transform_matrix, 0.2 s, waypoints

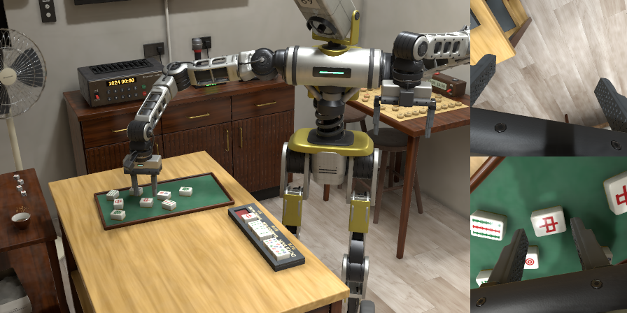R 360 -551 57, 0 0 -100, 13 -99 0, 48. L 506 197 377, 0 0 -100, 0 100 0, 110. Base. Camera 1840 98 903, -88 -21 -42, -22 97 -2
right matrix: 0.991 0.132 0.001 0.360 0.132 -0.991 0.000 -0.551 0.001 0.000 -1.000 0.057; gripper: 0.048
left matrix: -1.000 -0.001 0.000 0.506 -0.001 1.000 0.000 0.197 0.000 0.000 -1.000 0.377; gripper: 0.110
base: 0.000 0.000 0.000

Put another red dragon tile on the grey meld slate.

right matrix: 0.991 0.132 0.001 0.360 0.132 -0.991 -0.001 -0.551 0.000 0.001 -1.000 0.048
